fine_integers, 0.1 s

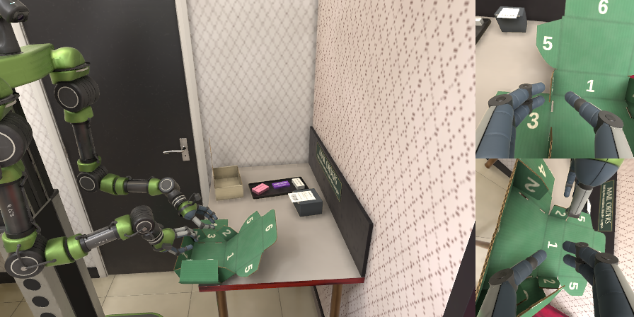R 478 -42 986, 74 43 -52, 48 21 85, 24, tips 0 -21 145, 12 20 146, -12 20 146. L 548 89 971, 80 -5 -60, -6 -100 0, 30, tips 0 24 145, 12 -23 146, -12 -23 147. Base. Camera 693 -974 1797, -2 89 -45, 100 -1 -6
47850,-4234,98641,12590,20428,11816,2432,0,-2129,14539,1151,2036,14647,-1151,1989,14634,54821,8908,97053,27875,-845,13852,3009,0,2419,14520,1151,-2311,14643,-1152,-2288,14703,0,0,0

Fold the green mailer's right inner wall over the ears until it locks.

46950,-4153,99012,8570,22678,11398,2387,0,-2129,14544,1151,1993,14602,-1151,2027,14654,54801,8892,97007,27874,-852,13860,3012,0,2447,14526,1151,-2357,14619,-1151,-2277,14709,-2,7,-4
